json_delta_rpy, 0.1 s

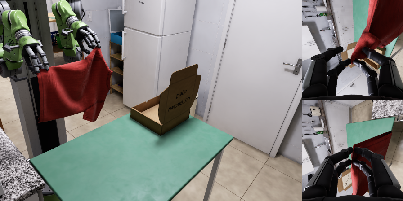R 468 -178 385, 76 0 -65, -65 0 -76, 0, tips 18 -5 147, 18 11 147, -18 7 147, -18 -9 148. L 467 82 436, 81 15 -56, -58 8 -81, 47, tips 19 31 146, 18 -31 147, -18 -9 148, -18 8 147. Base. Camera 1368 -522 747, -57 67 -48, 73 68 7

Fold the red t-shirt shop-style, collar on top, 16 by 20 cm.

{"right": {"position": {"x": -1.3, "y": 0.0, "z": 0.5}}, "left": {"position": {"x": -1.3, "y": 0.0, "z": 0.5}}}
